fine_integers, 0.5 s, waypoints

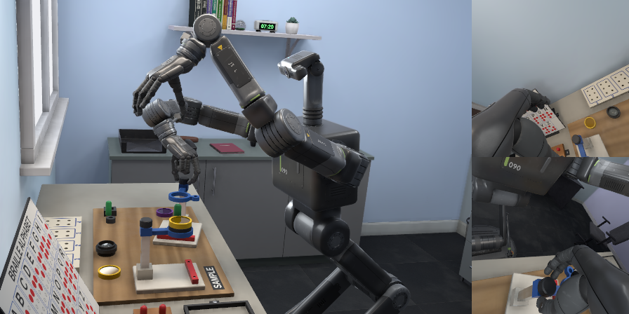R 434 -77 179, 0 0 -100, -64 77 0, 36, tips 15 21 125, 24 72 126, 7 72 126, -10 40 66, -22 39 59. L 595 178 443, 0 0 -100, -100 0 0, 96, tips 15 12 123, 21 -106 124, 4 -106 125, -13 -107 122, -28 -104 102. Base. Camera 973 1408 669, -42 -87 -25, -91 41 7
43359,-7661,17921,-10615,29566,43,3628,1539,2104,12453,2353,7248,12591,656,7216,12576,-974,3986,6649,-2162,3925,5937,59549,17802,44323,-22219,22185,3,9600,1506,1200,12308,2108,-10565,12424,399,-10619,12530,-1253,-10691,12154,-2813,-10437,10222,0,0,0

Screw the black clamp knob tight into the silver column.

43417,-7607,17885,-19042,24938,-11,3720,1534,2074,12454,2448,7300,12590,658,7210,12580,-976,3978,6650,-2150,3978,5816,59516,17893,44316,-22250,22212,56,9600,1506,1200,12308,2108,-10565,12424,399,-10618,12530,-1253,-10691,12154,-2813,-10437,10222,-55,48,2
